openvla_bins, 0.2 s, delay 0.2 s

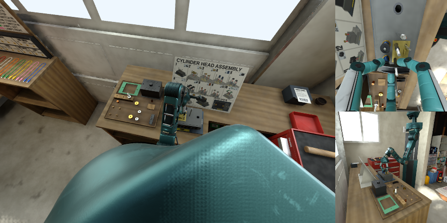R 63 -21 732, -2 48 88, -61 69 -39, 34, tips 0 -26 152, 22 12 152, -22 13 152. Base. Head -39 61. Camera 1620, 0 -48 -88

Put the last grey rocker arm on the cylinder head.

128 121 114 128 128 128 64 128 128 128 127 128 128 128 128 128 128 128 128 128 128
